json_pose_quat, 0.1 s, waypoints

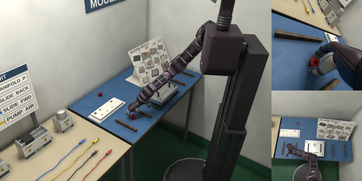R 492 -39 19, 0 0 -100, 96 27 0, 26, tips 13 18 105, 20 57 105, 5 57 106, -8 34 55, -18 33 50. Base. Camera 326 1173 1070, 10 -82 -57, -99 -12 0
{"arm": {"position": [0.492, -0.039, 0.019], "rotation": [0.001, 0.605, 0.796, 0.000], "gripper": 0.026, "thumb": [0.013, 0.018, 0.105], "index": [0.020, 0.057, 0.105], "middle": [0.005, 0.057, 0.106], "ring": [-0.008, 0.034, 0.055], "little": [-0.018, 0.033, 0.050]}, "base": [0.000, 0.000, 0.000]}

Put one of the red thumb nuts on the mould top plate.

{"arm": {"position": [0.491, -0.039, 0.020], "rotation": [-0.003, 0.604, 0.797, 0.003], "gripper": 0.007, "thumb": [0.018, 0.060, 0.083], "index": [0.017, 0.037, 0.098], "middle": [0.004, 0.037, 0.096], "ring": [-0.008, 0.034, 0.052], "little": [-0.017, 0.033, 0.047]}}
